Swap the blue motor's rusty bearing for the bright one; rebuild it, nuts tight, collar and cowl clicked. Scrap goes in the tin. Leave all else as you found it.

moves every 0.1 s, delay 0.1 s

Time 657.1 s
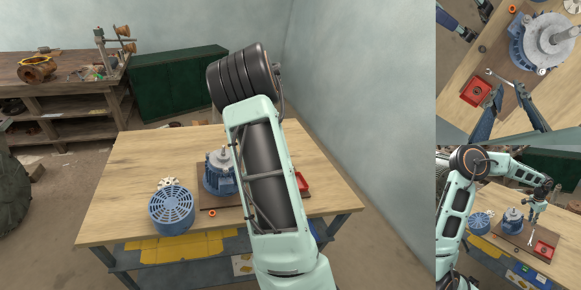C540 R540638401500600499405500530028e511531328 E493540

R514546499500453501500
R508542499500459500500e514514514
R503531500501475500500e506512510
R501519499501490500500
R501508499
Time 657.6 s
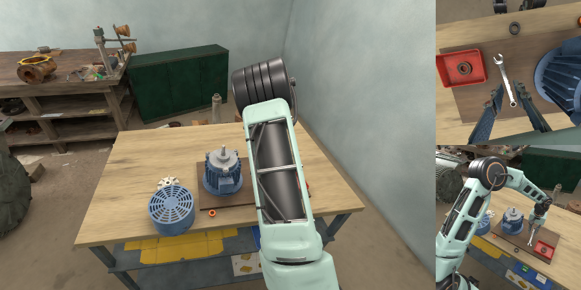C540 R544657401500600500404500472028e518537334 E493540

hold
hold
hold
hold
R501506502
R502512504
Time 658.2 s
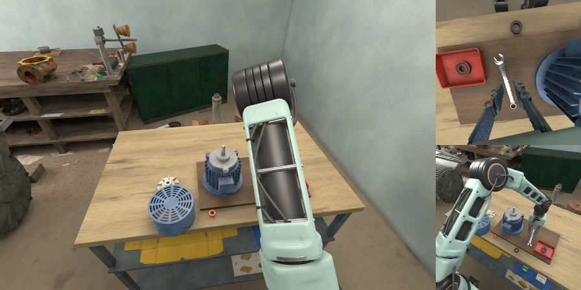C540 R545658401500600500404500472028e518538335 E493540

R502517504
R501518502
R501514501500500500500
R500510500
hold
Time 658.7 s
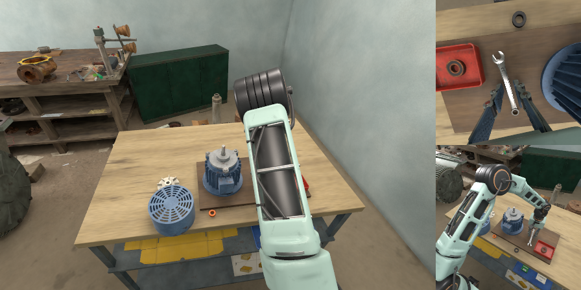C540 R545665403500600500404500472028e519542338 E493540

hold
hold
R500503500499500500490
R500503500499500500490
R500504500500500500490
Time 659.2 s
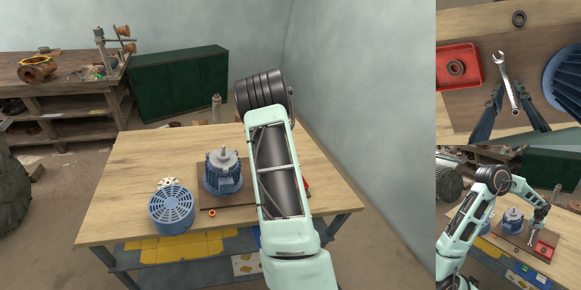C540 R545665403500600500404500472018e520542339 E493540

R499503499500500500482
hold
hold
hold
hold
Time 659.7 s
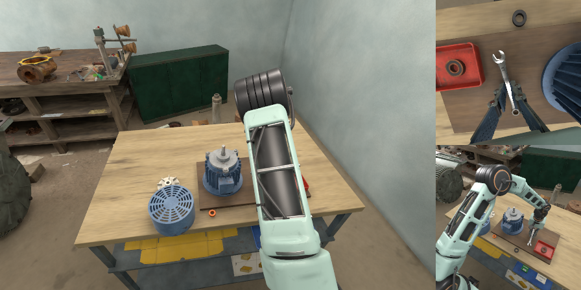C540 R545666403500600500404500472013e520542338 E493540

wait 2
R500495499
R500485499
R499467500
R497454498
R494450496500496500500
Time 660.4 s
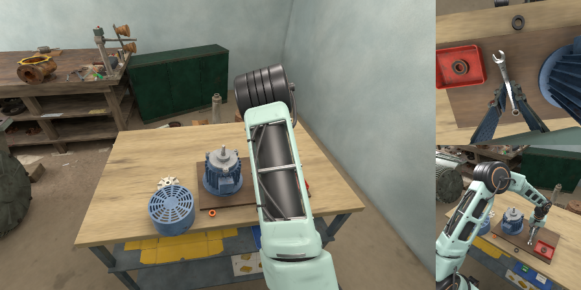C540 R545656402500600500404500472013e519535333 E493540

R492451494499491500500e494475478
R489451491499480500500
R484452489499470500500
R480456485499465500500
R476458483499464500500
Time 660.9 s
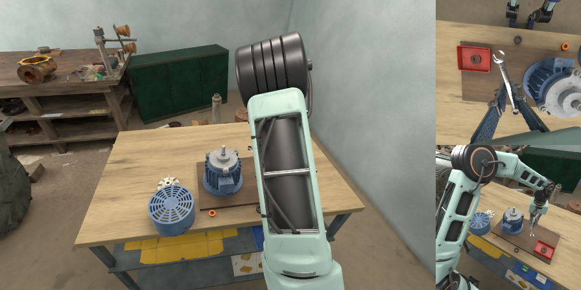C540 R539630397500600500419500441013e518521319 E493540

R473462479499464500500
R469466477499463501500
R466473474499464501500
R463479472499464501500
R461486471499464500500
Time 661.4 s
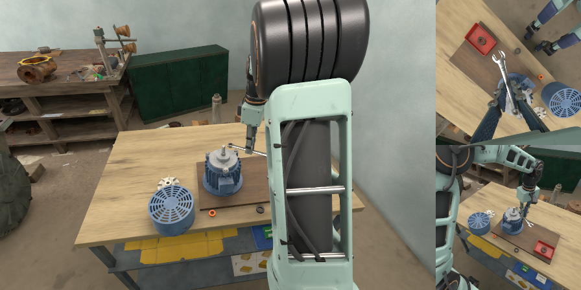C540 R523612385500600500475500403013e519510301 E493540

R460493470499464500500
R459501469499464501500
R460509469499464501500
R463518472499464501500
R468526475499465500500
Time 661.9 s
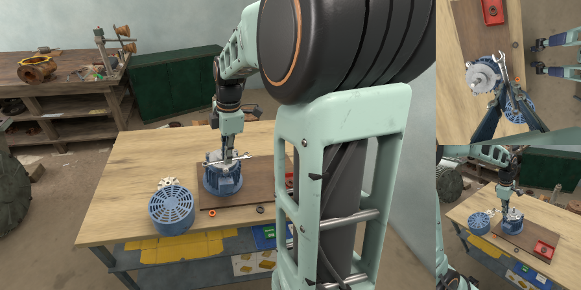C540 R501612368501600500542500409013e519505291 E493540

R477532482500468500500
R485535488500471501500e491505508
R493528494500483501500
R498518498500494501500
R500507500
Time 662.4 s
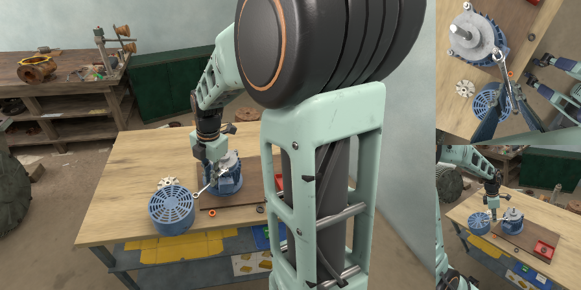C540 R492628361501600500578500438013e516507294 E493540

R500502500500500500500
hold
hold
hold
R501503500
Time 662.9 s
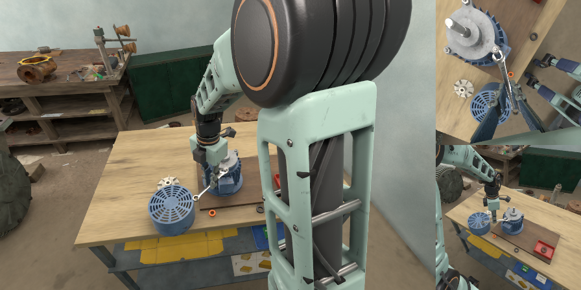C540 R492629361500600500579500438013e515507294 E493540

R502507501500499500500
R503506504
R504502507
R504499509
R503500507
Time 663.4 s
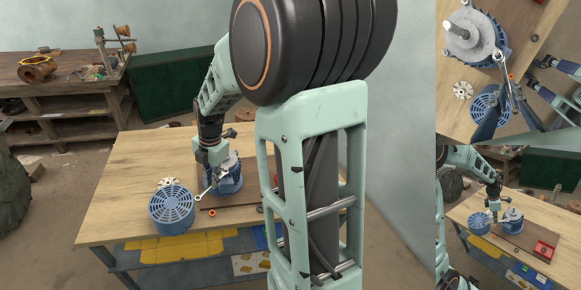C540 R493631363500600500579500439013e515508296 E493540

R501500504
hold
hold
hold
R497500502500505500500
R494500504500510500500
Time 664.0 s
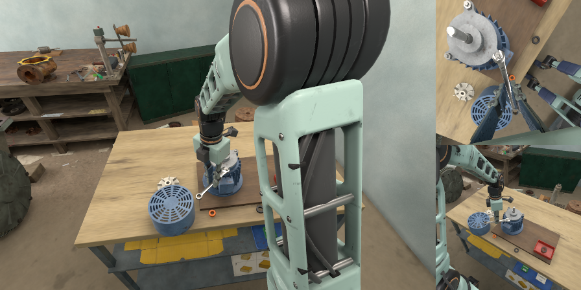C540 R494631364500600500579500438013e515509298 E493540

R492500507500514500500
R491499509500518500500
R491500510501520500500
R491500511501520500500
R492500512501520501500
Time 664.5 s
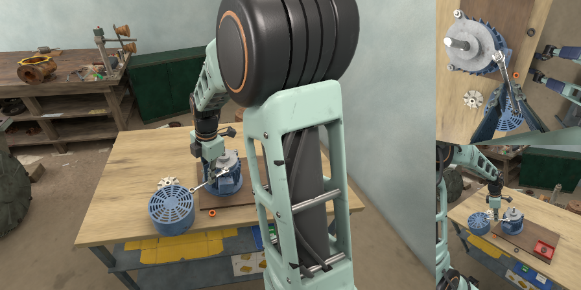C540 R490631368501600499557499418013e511511301 E493540

R493500513501520501500
R494500513501520500500
R494500514501520500500
R495500514502521500500
R496500515502521500500
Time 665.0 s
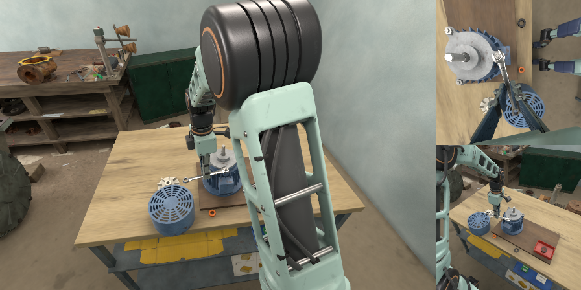C540 R486631374501600498526498403013e507514305 E493540

R497500515502521500500
R498500516502522500500
R499500516502522500500
R500500516502521500500
R501500513502517500500e492504503
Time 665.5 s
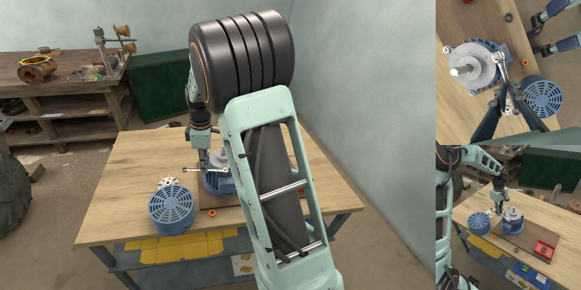C540 R485631381500600498491498400013e504518309 E493540

R501500510502513500500
R501500507
R501500505502505500500
hold
hold
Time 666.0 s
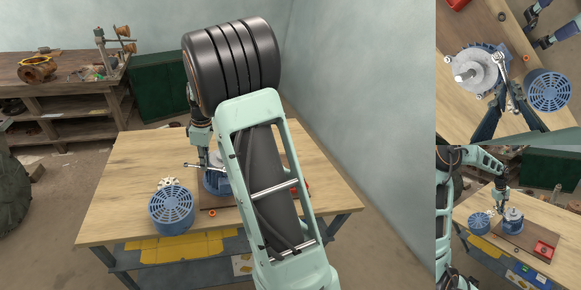C540 R486631383500600499480499402013e502519310 E493540

R500500502501501500500
R500500500501497500500
R500500498501495500500
R499500496501494500500
R496500495500494500500
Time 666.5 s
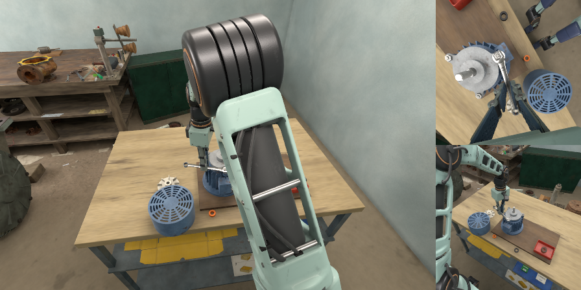C540 R486631383500600500484500401013e503517308 E493540

R493499496499496500500
R492500497499497500500
R493500498
hold
hold
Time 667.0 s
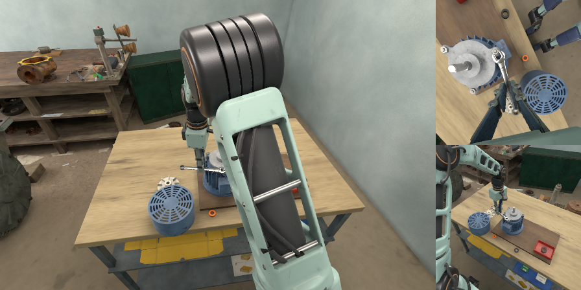C540 R482631381500600499490500400013e502518308 E493540

R500500500
hold
hold
hold
R500494500
R500487502501501500500
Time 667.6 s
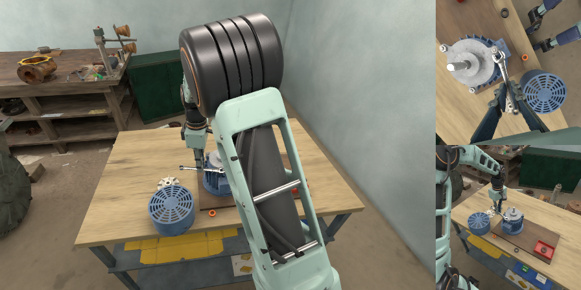C540 R482630381500600499490499400013e502517308 E493540

R499480511501510500500
R497479523500520500500
R495483537499526500500
R494488546500530500500
R493493549500531500500
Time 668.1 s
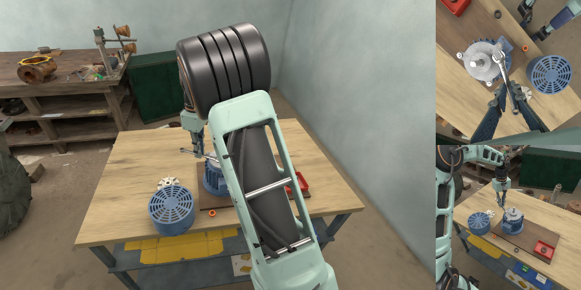C540 R480621395500600499454499411013e499524315 E493540

R492497550501531500500
R493502551502531500500
R493507549502530500500
R494514540501527500500
R496518529501522500500
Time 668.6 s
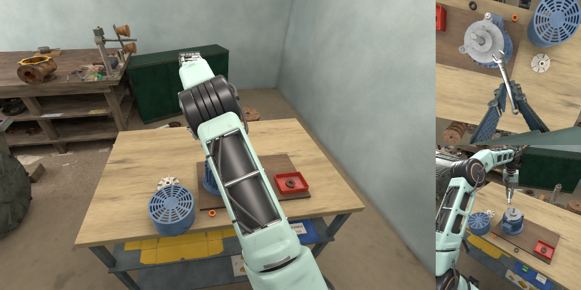C540 R476623420501600499414500449013e496550336 E493540

R498518515501512501500
R499514505501504501500
R499507500
hold
hold
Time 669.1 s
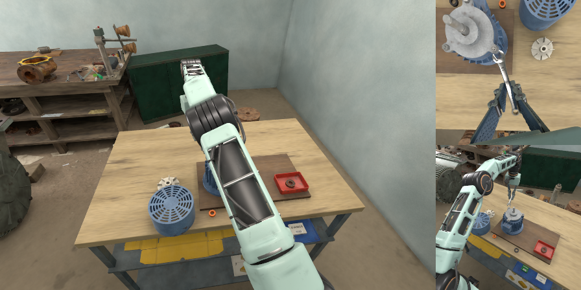C540 R476629424500600500409500459013e496556339 E493540

R501500500
hold
R500500500
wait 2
R501503498500499500500
R501505495500498500500
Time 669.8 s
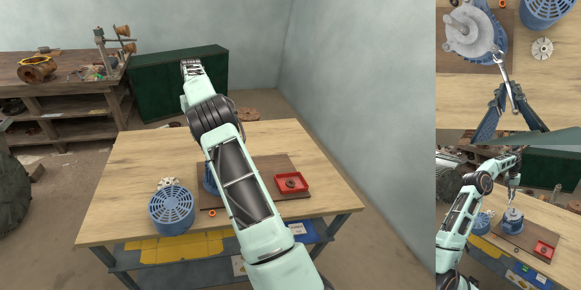C540 R476629424500600500409500458013e496556339 E493540

R503505494500498500500
R505503493
R506501493
R506500494
R504500496e496495495
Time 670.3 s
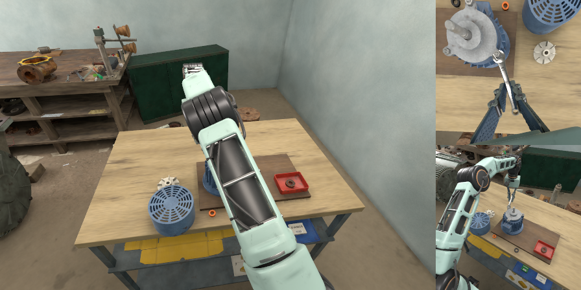C540 R478631421500600500410500457013e496550336 E493540

Re496499497
hold
hold
R503500502500504500500
R506499503501510500500
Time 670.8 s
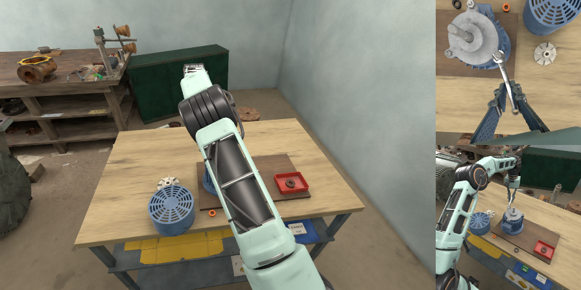C540 R479631420500600500410500457013e495550335 E493540

R509500504501515500500
R512499505501518499500
R513500504500520499500
R514500503501521499500
R514499502501521499500
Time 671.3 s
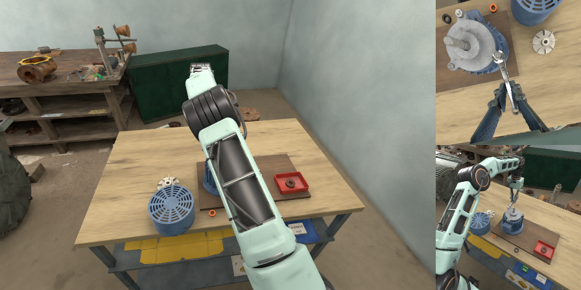C540 R484631422499600500401499485013e496550336 E493540

R514499501500520499500
R514499500500520499500
R515499499500521499500
R515499498500521499500
R515499497500521499500
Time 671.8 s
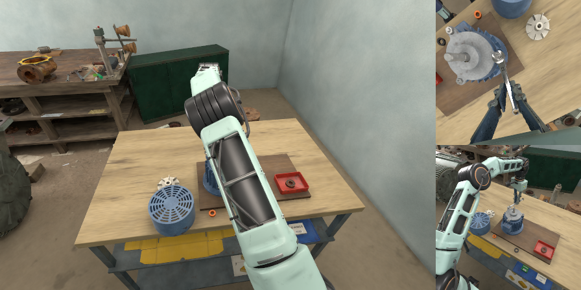C540 R492631422499600500403499524013e498548336 E493540

R515499496500521499500
R515499494500522499500
R515499493500522498500
R514499493500521498500
R511499493500517499500
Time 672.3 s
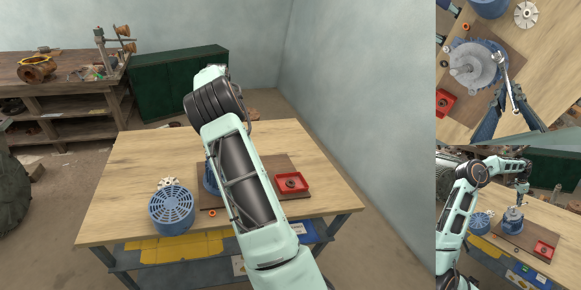C540 R498631420499600501417499555013e498544333 E493540

R509499494500513499500
hold
hold
hold
R502499499499501499500
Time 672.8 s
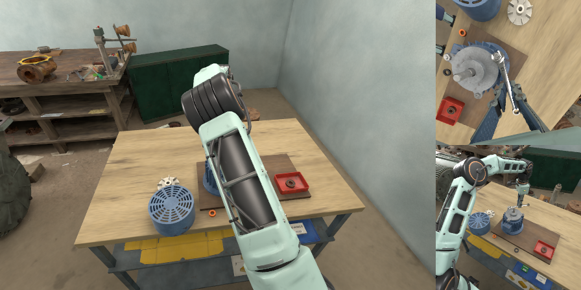C540 R499631419499600501422499563013e498543332 E493540

R500499501499498499500
R499499502499495499500
R498499504500494500500
R499500506500494500500
R500501507500496500500
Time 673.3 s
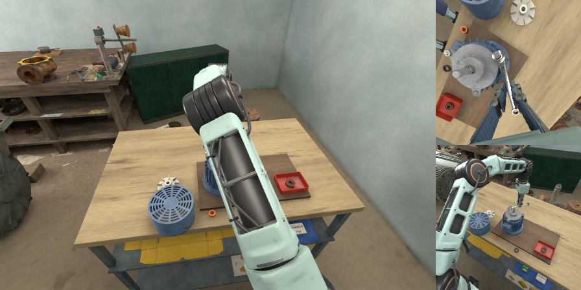C540 R499631421500600500418500557013e498546334 E493540

R501500508500497500500
R501500507
R500500504
R499500501500499500500
R499499500
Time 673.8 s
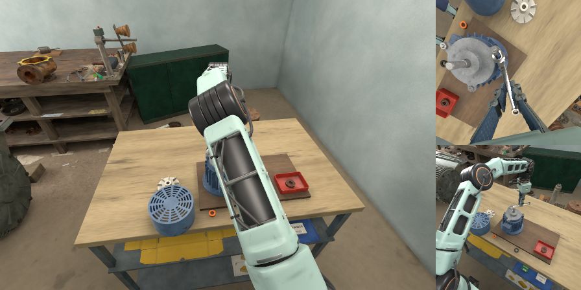C540 R499631423500600500416500554013e499549337 E493540

hold
hold
hold
R500494500
R501487500500501500500
R506475499500507500500
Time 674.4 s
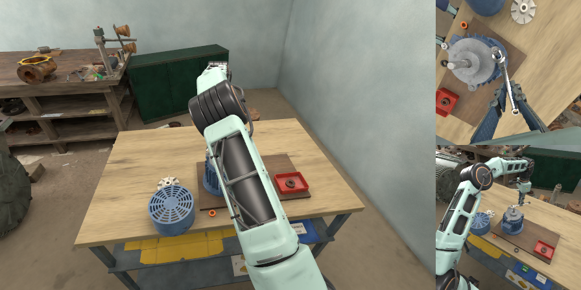C540 R499629423500600500416500554013e500548336 E493540

R513467497500513500500
R524466494500517501500e507486494
R533472492500518500500
R538482491499518500500
R541488490499518500500
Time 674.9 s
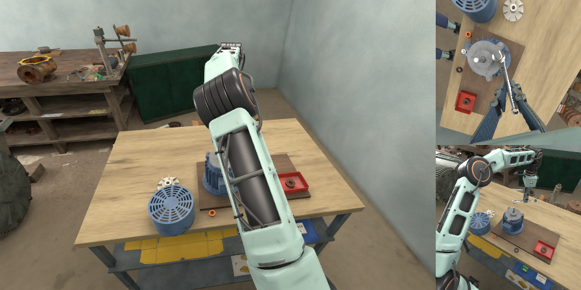C540 R513613420500600500436500577013e504540333 E493540

R543496490500518500500
R543503490500518499500
R540512490500518499500
R536520491500518499500
R527527494500517499500
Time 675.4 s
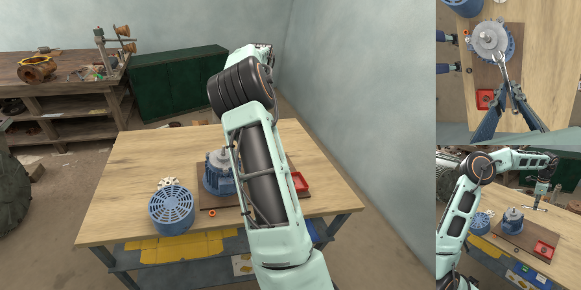C540 R535617415500600500465500594013e510536332 E493540

R516530496500515500500
R507526498500509500500
R502517499
R500508500
hold
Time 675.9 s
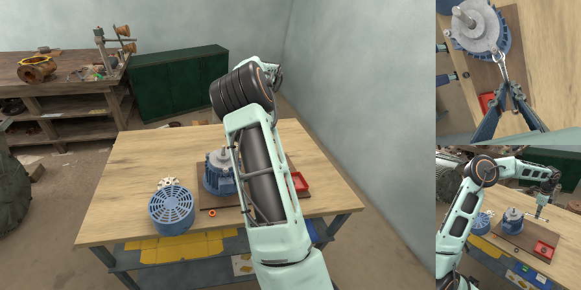C540 R539629414500600500479500598013e510539334 E493540

hold
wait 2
R500502500500498500500
R498505500500497500500
R496506498
R493504496500499499500
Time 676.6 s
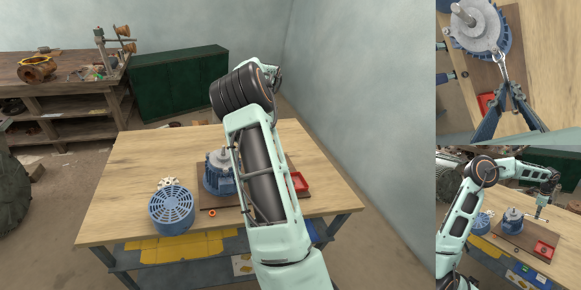C540 R538630414500600500476500597013e509539334 E493540

R492501496
R492500496
hold
hold
hold
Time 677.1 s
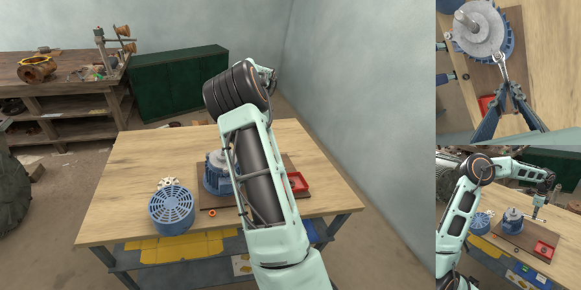C540 R535631413501600500476500597013e507538333 E493540

R500499496500505501500e496500499
R501499493500510500500
R502499490500514500500
R502500488499518500500
R501500486499520500500
